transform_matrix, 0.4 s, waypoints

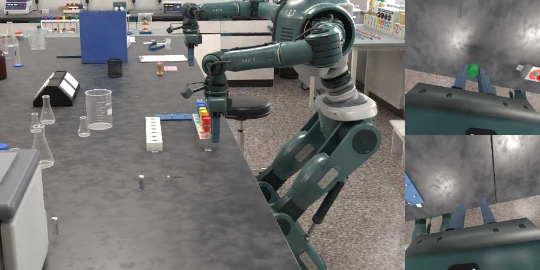R 399 -462 162, -1 0 -100, 0 -100 0, 33. L 400 376 101, 0 0 -100, 0 -100 0, 24. Base. Camera 601 2025 613, -10 -95 -29, -100 10 0
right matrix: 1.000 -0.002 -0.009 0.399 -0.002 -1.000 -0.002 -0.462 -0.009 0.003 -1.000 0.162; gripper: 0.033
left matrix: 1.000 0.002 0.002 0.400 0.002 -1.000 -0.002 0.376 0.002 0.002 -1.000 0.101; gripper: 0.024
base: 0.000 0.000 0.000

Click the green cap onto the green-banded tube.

right matrix: 1.000 -0.002 -0.006 0.399 -0.002 -1.000 -0.002 -0.462 -0.006 0.002 -1.000 0.162
left matrix: 1.000 0.002 -0.006 0.399 0.002 -1.000 -0.005 0.223 -0.006 0.005 -1.000 0.119; gripper: 0.015
